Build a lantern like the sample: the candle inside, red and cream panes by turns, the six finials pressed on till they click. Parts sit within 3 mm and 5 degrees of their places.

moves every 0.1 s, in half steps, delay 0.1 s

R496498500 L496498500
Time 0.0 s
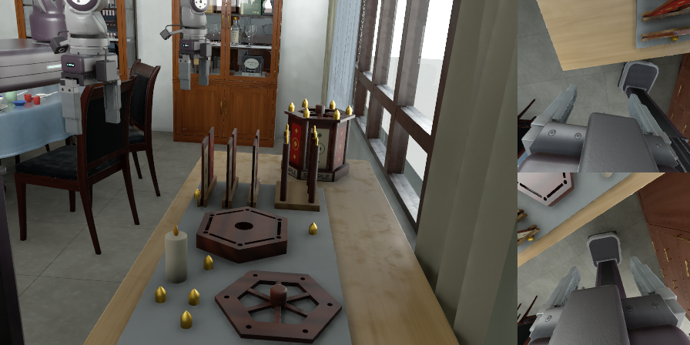C519 R424556467499600500460499408094e393436464 L455555598500600500461500408094e422441575

R496492500 L498492500
R498480498e500482500 L498478498e500482500
R498464498e502466500 L498462498e500464500
R496456498e504456500 L496454500e502456502
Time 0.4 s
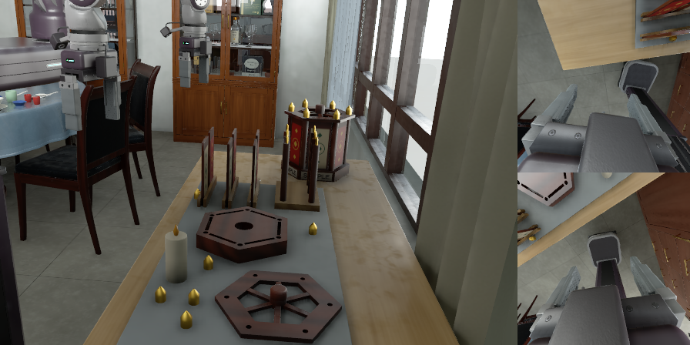C519 R424554467499600500460499408094e392435464 L455554598500600500461500408094e421440575

R496462500e504462500 L496462500e502462502
R498476500e502476500 L496474500e502476502
Re502492500
hold
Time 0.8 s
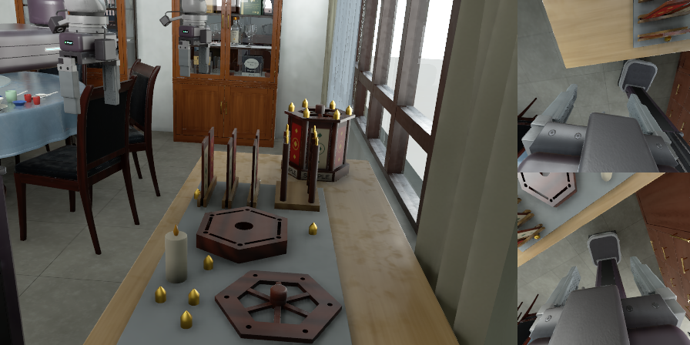C519 R424547467499600500460499408094e393427464 L455546598500600500461500408094e422432575

L498498498
R496498498
hold
B503499503
B513497513
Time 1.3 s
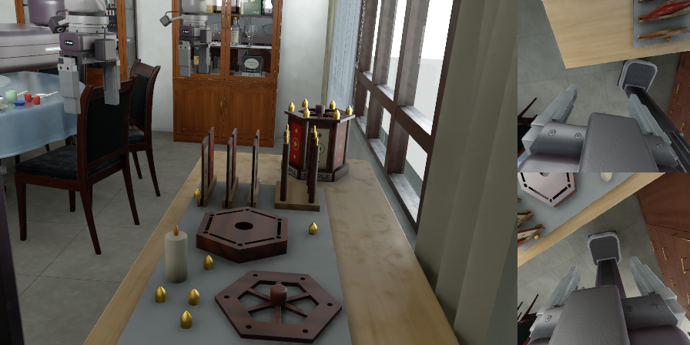C519 R424546467499600500460499408094e393427464 L455546598500600500461500408094e422432575

B526495526
B539493539
B550492549
B557491555
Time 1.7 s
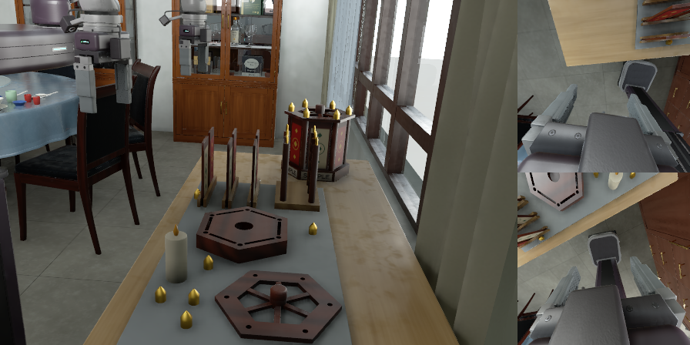C519 R433546467500600499467499406094e404427462 L456546600501600500467500406094e425432574

B559491558
B558491557
B552491552
B544492544
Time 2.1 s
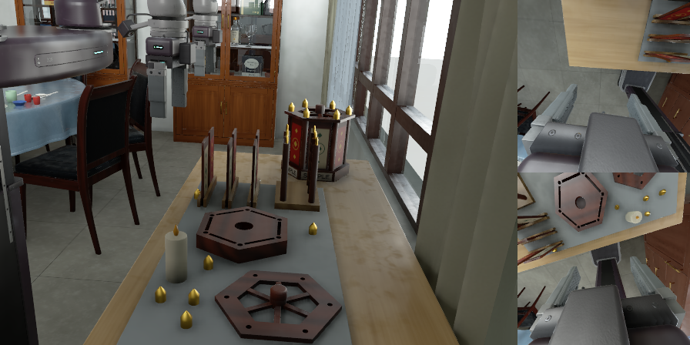C519 R462547469499600500482500402094e432427460 L463546604500600501483500402094e435432574

B532494532
B518497518
hold
hold
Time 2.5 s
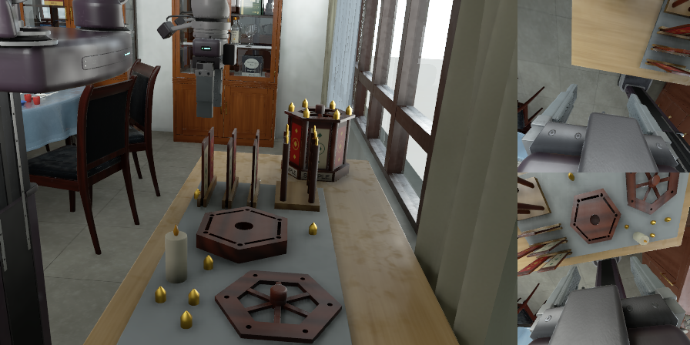C519 R477547472499600500492499400094e448427460 L465546607500600500492500400094e440432575

hold
hold
hold
hold
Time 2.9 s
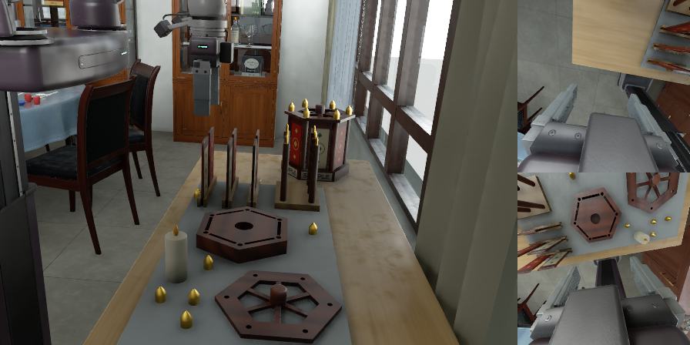C519 R475546473500600499492499400094e448427460 L463546607500600500492500400094e440432575

hold
hold
hold
hold
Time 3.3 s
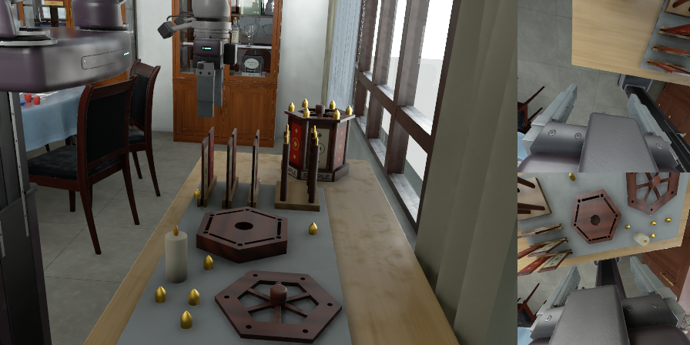C519 R477547473499600499492499400094e448427460 L465546607500600500492500400094e440432575

R494518481500500500468
R490540461500502498500
R486560442502508498500
R481568432502514498500
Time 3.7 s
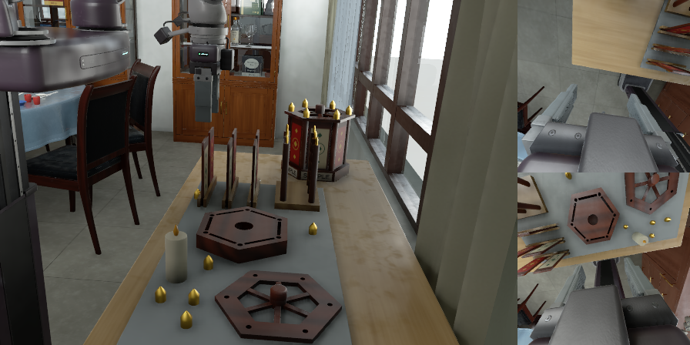C519 R476549471499600499492499400073e451429460 L464546607500600500492500400094e440432575

R478572423500518500500
R476574421498520500500
R476574421498520498500
R476572421500518498500
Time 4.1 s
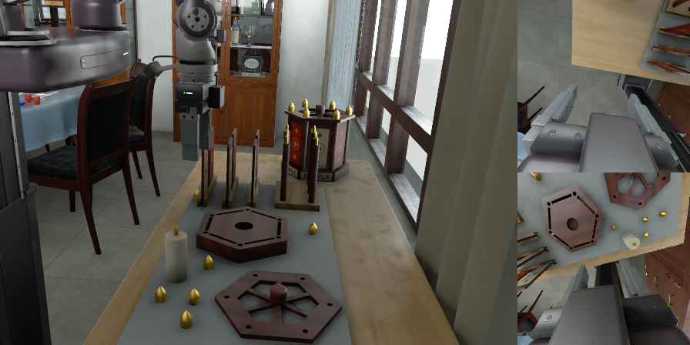C519 R472565455499600500480500402062e461439453 L464546607500600500492500400094e440432575

R476570423500516500500
R478566427500514500500
R482554442
R486540460
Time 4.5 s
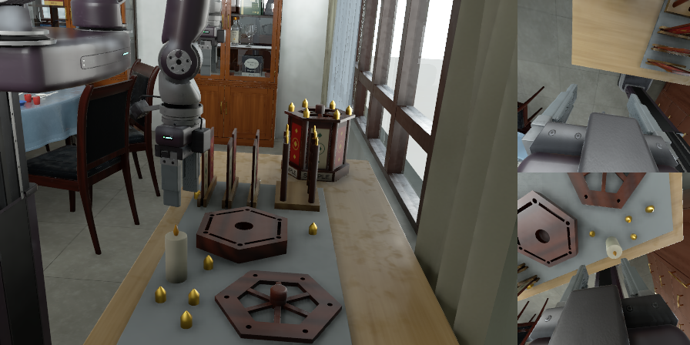C519 R467580440499600501469501405062e470453439 L465546607500600500492500400094e440432575

R492524479
R497510492
R500502498
hold
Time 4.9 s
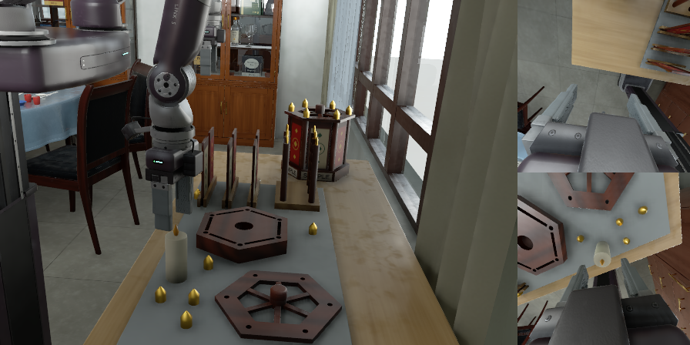C519 R466586435499600501468501405062e472459433 L464546607500600500492500400094e440432575

hold
hold
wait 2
R496498498
hold
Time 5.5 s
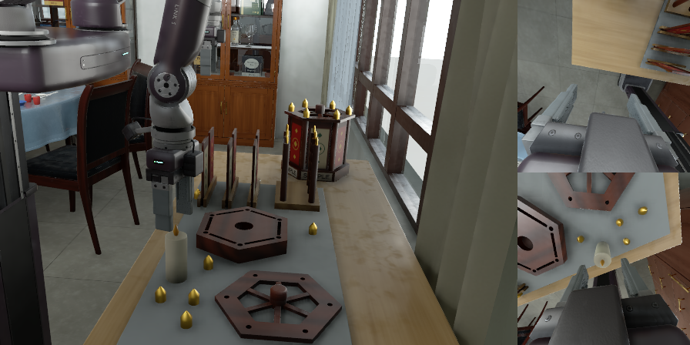C519 R466586435500600500468500405062e472459434 L464546607500600500492500400094e440432575

hold
hold
R500516500498500500500
R502536502
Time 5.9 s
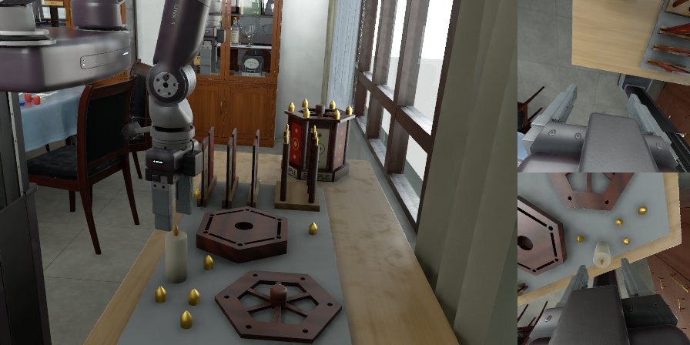C519 R466586435500600500468500405062e472459433 L464546607500600500492500400094e440432575

R500552502
R498558500
R496552500
R496536498
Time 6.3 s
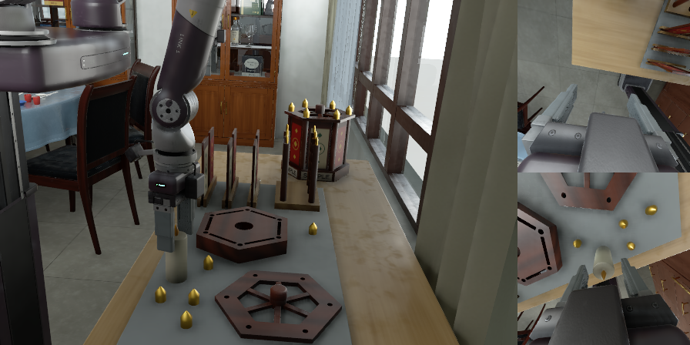C519 R466597435499600499468499405062e476470434 L465546607500600500492500400094e440432575

R496518498
R498506498
hold
R498498500500500500465
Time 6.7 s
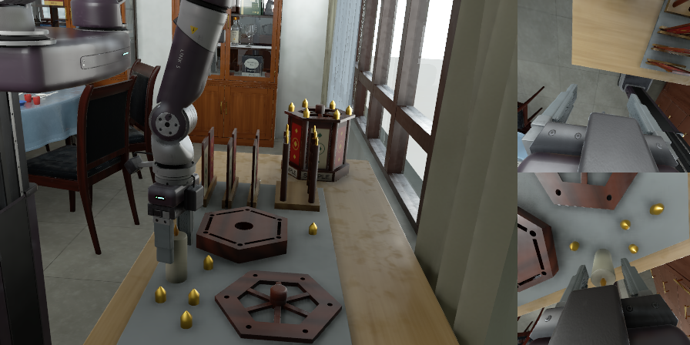C519 R466601435500600499468499405062e477475434 L464546607500600500492500400094e440432575

hold
hold
hold
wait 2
R505478507
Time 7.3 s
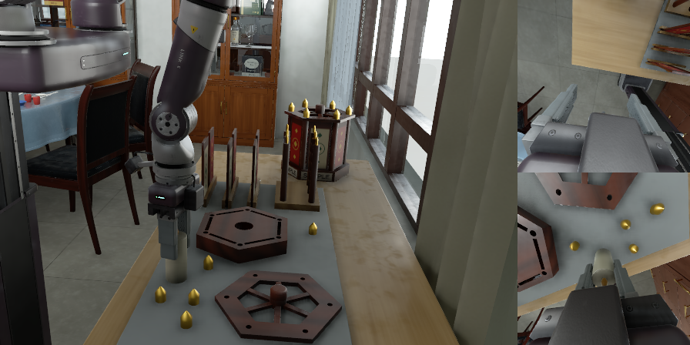C519 R466601435500600499468499405037e477475434 L464546607500600500492500400094e440432575

R514458520
R529452545502500500500e499450548 Le500502500
R543456569e497454568
R553466584502500500500e494466578
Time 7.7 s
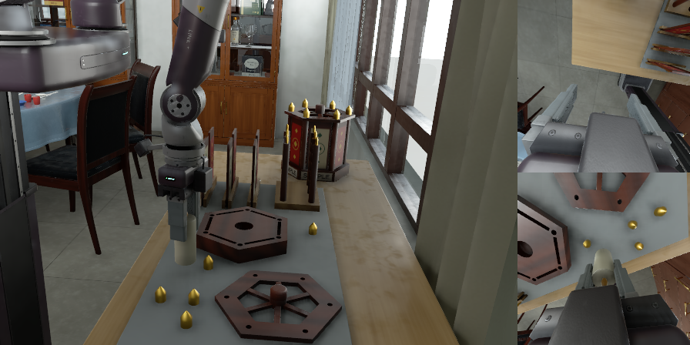C519 R469595440500600500468499405037e476468440 L464546607500600500492500400094e440432575

R555478586
R549488570
R537494550
R530496539
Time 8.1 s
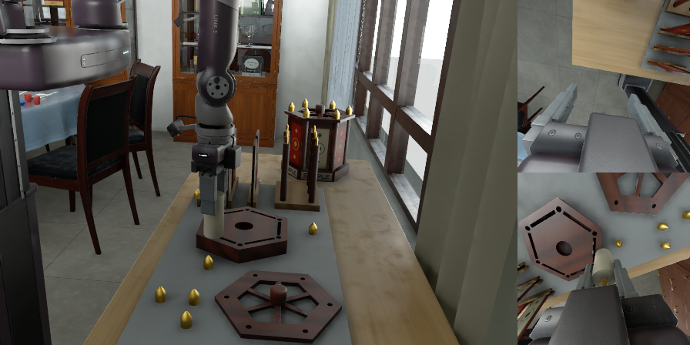C519 R481590457499600500468499405037e475463455 L465546607500600500492500400094e440432575

R528496541
R534496554
R543498569
R541502565500500500500
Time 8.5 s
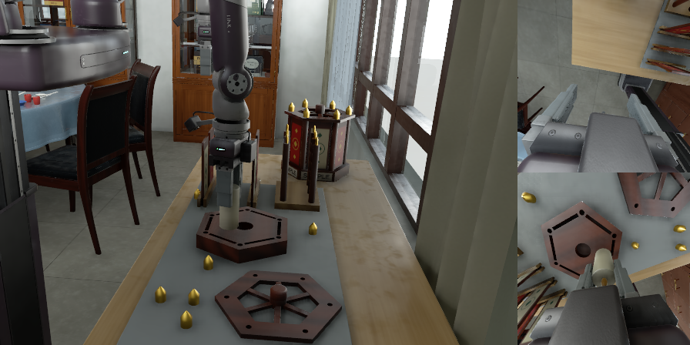C519 R489589467499600500468499405037e474464462 L464546607500600500492500400094e440432575

R529506547
R516508524500500500500
R505506507
hold
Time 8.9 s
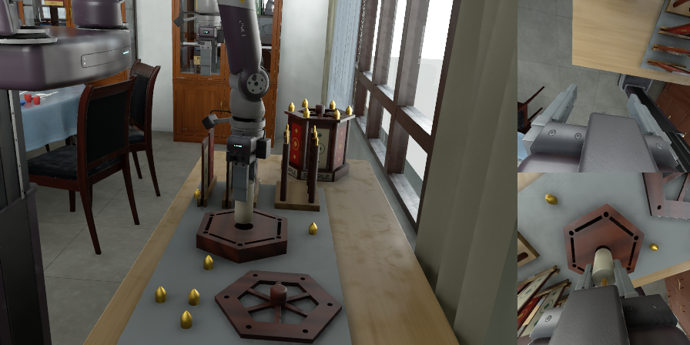C519 R494591476499600499467498405037e474467468 L465546607500600500492500400094e440432575

hold
R498498498
hold
hold
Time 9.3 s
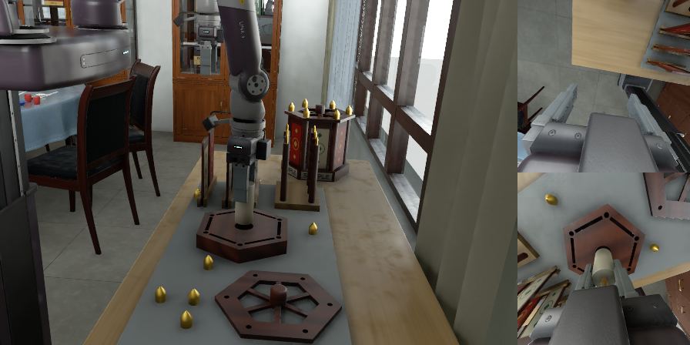C519 R495591476499600499467499405037e474468468 L464546607500600500492500400094e440432575

hold
hold
R498502498
R498506498
R498510498
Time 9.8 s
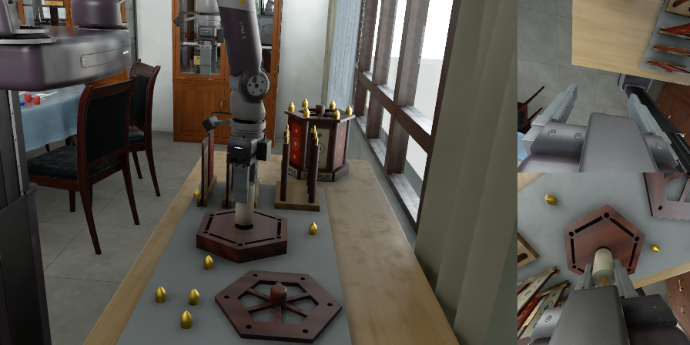C519 R495592476499600499467499405037e474468468 L464546607500600500492500400094e440432575

R498510498
R498510498
R498508498
R496508498
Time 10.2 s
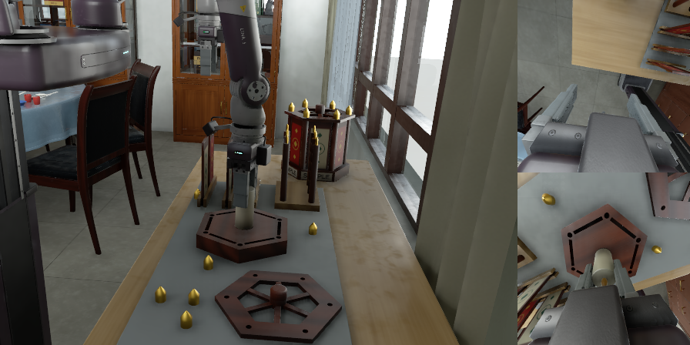C519 R495594476499600499467499405037e475471468 L465546607500600500492500400094e440432575

R496510498
R496510498
R498510498
R498508498
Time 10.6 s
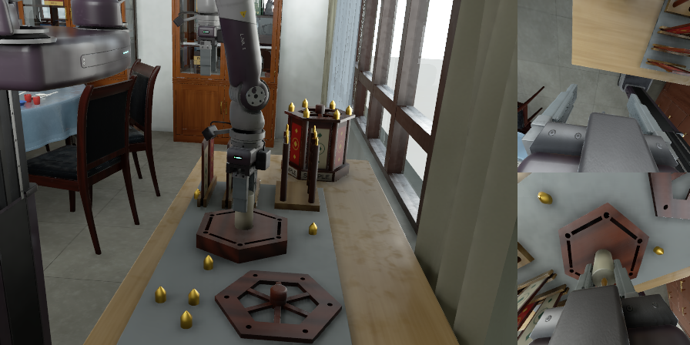C519 R495596476499600499468499405037e475473468 L464546607500600500492500400094e440432575

R498506498
R498502498502500500521
hold
hold
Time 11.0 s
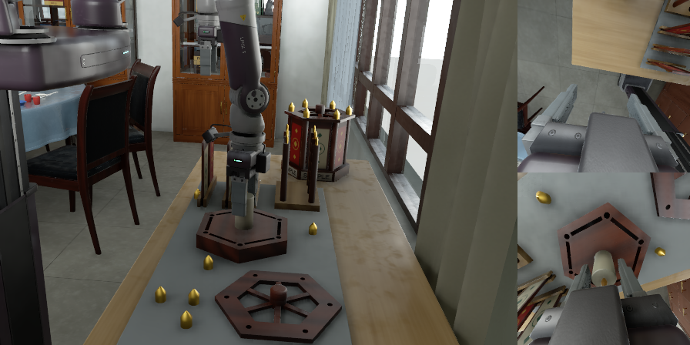C519 R495598476499600499468499405051e475474468 L464546607500600500492500400094e440432575

hold
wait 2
R498470498500500498500 L511504477500500500460
R499442494500498498500 L527510453500500500460
R500424480500490498500 L542516430500504500461
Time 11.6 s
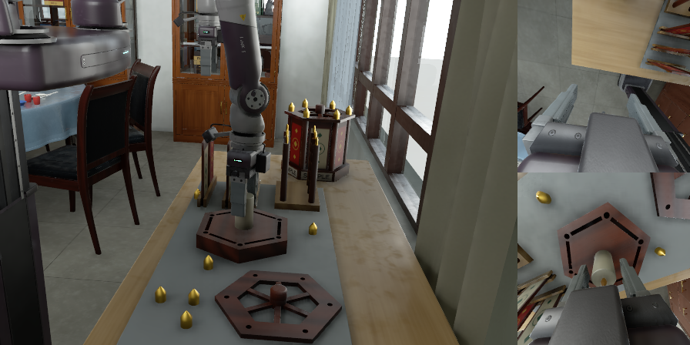C519 R495596476499600500467499405058e475473468 L465547606500600500492500400080e441432574

R500420460500482498500 L549520415500510500500
R499428432500472500500 L554522407500516498500
R498440409500464500500 L556520405498520498500
R495450397498462502500 L556520407498522500500
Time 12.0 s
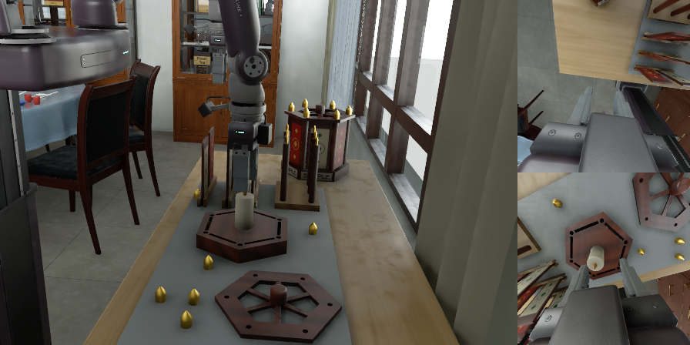C519 R495581468501600500479500402058e472458461 L476551590500600501486501401041e448433567

R495456393498462502500 L556518407498522500500
R496460391498460500500 L556516407498522498500
R494462389498460500500 L556516407498522498500
R494464389498460500500 L556516407498522498500
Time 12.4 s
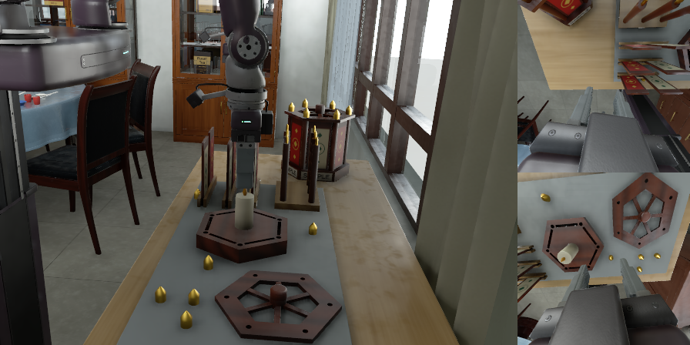C519 R494572447501600501507500400058e470449445 L488555571499600500471500404041e458436557

R494466387498462502500 L558516408498522498500
R496468389498472502500 L558516408498522498500
R495470395498482500500 L558518408498524498500
R495476413498490500500 L558518408498522498500
